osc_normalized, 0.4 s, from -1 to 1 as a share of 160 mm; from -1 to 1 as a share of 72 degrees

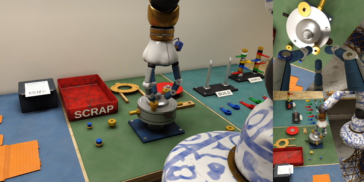R 398 -13 145, -1 0 -100, -98 22 1, 33, tips 0 -24 147, 21 12 147, -21 12 147. Base. Camera -65 379 429, 75 -52 -42, -56 -83 3

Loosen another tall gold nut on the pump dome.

[0.016, 0.028, -0.136, 0.002, -0.001, -0.037, 0.55, 0.000, 0.000, 0.000, 0.000, 0.000, 0.000, 0.000, 0.000, 0.000, 0.000, 0.000, 0.000]
